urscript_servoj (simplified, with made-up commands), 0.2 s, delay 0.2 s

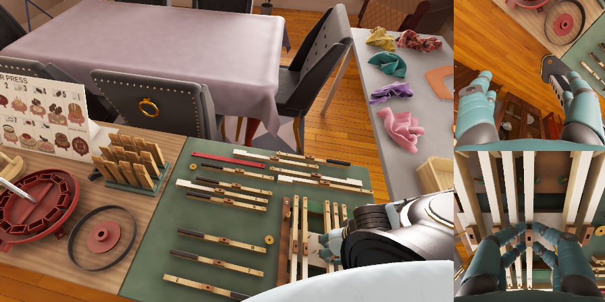R joints 50 102 -122 135 30 -41 6, 139 -359 69, 0 0 -100, 59 80 0, 6, tips 19 -11 130, 19 11 131, -19 11 131, -19 -12 131. L joints 114 98 -99 123 -85 104 -64, 338 407 371, 0 0 -100, 0 -100 0, 112, tips 19 66 131, 19 -66 131, -19 -66 131, -19 66 131. Torso joints 836. Base. Camera 120 -31 729, 56 -25 -79, -41 -91 0
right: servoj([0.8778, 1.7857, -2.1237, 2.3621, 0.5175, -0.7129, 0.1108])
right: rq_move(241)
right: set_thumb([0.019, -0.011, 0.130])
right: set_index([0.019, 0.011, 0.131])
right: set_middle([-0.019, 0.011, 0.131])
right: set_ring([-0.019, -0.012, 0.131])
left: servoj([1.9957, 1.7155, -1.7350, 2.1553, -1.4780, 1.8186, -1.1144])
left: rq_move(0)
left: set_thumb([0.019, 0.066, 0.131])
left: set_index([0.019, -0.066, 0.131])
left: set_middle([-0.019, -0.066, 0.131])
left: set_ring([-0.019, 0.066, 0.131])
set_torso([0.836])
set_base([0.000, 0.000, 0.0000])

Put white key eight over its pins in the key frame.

right: servoj([0.8763, 1.7625, -2.1334, 2.3423, 0.5015, -0.7045, 0.1325])
right: rq_move(255)
right: set_thumb([0.019, -0.008, 0.129])
right: set_index([0.019, 0.004, 0.128])
right: set_middle([-0.019, 0.004, 0.128])
right: set_ring([-0.019, -0.004, 0.127])
left: servoj([1.9958, 1.7152, -1.7349, 2.1560, -1.4778, 1.8190, -1.1133])
set_base([0.000, 0.000, -0.0001])
